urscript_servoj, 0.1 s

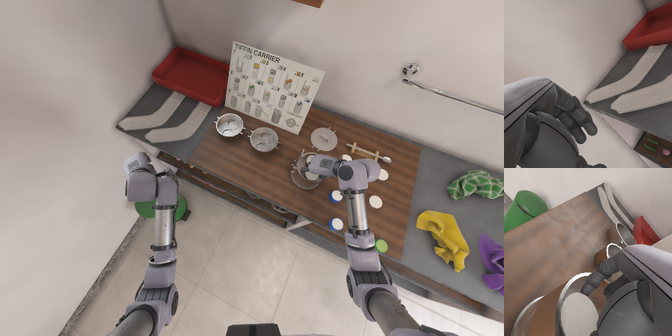R joints 4 15 105 45 -81 -62, 474 -258 113, 17 -4 -98, 42 91 4, 39, tips 14 9 124, 24 81 126, 5 45 65, -12 42 58, -27 39 53. L joints 0 6 106 -26 -64 39, 499 379 175, 20 15 -97, -80 -55 -25, 32, tips 15 -23 124, 23 -71 125, 5 -70 125, -13 -70 122, -33 -71 109. Torso joints 569. Base. Camera 216 -2 856, 36 -1 -93, -3 -100 0
servoj([0.0756, 0.2578, 1.8310, 0.7888, -1.4148, -1.0773]) # right
rq_move(152) # right
set_thumb([0.014, 0.009, 0.124]) # right
set_index([0.024, 0.081, 0.126]) # right
set_middle([0.005, 0.045, 0.065]) # right
set_ring([-0.012, 0.042, 0.058]) # right
set_little([-0.027, 0.039, 0.053]) # right
servoj([-0.0005, 0.0969, 1.8550, -0.4465, -1.1251, 0.6782]) # left
rq_move(170) # left
set_thumb([0.015, -0.023, 0.124]) # left
set_index([0.023, -0.071, 0.125]) # left
set_middle([0.005, -0.070, 0.125]) # left
set_ring([-0.013, -0.070, 0.122]) # left
set_little([-0.033, -0.071, 0.109]) # left
set_torso([0.569])
set_base([0.000, 0.000, 0.0000])

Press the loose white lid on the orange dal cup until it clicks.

servoj([0.0751, 0.2586, 1.8318, 0.7894, -1.4148, -1.0768]) # right
rq_move(144) # right
set_thumb([0.014, 0.008, 0.124]) # right
set_index([0.024, 0.083, 0.126]) # right
set_middle([0.005, 0.045, 0.066]) # right
set_ring([-0.012, 0.042, 0.059]) # right
set_little([-0.027, 0.039, 0.054]) # right
rq_move(169) # left
set_thumb([0.015, -0.024, 0.124]) # left
set_index([0.023, -0.070, 0.126]) # left
set_little([-0.033, -0.072, 0.109]) # left
set_base([0.000, 0.000, 0.0003])
